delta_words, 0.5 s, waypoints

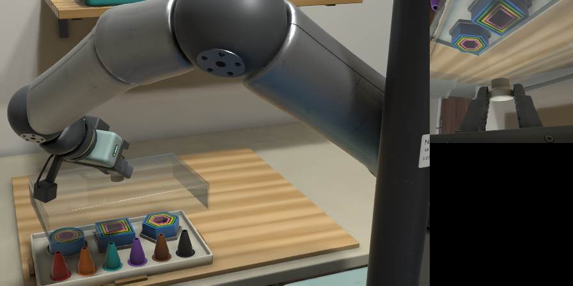R -162 386 926, 31 64 70, -91 -1 41, 29. Base. Camera 537, 0 35 94, 100 0 0

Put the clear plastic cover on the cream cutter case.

R down 38 near 32 cw 6 close 6 B500500500
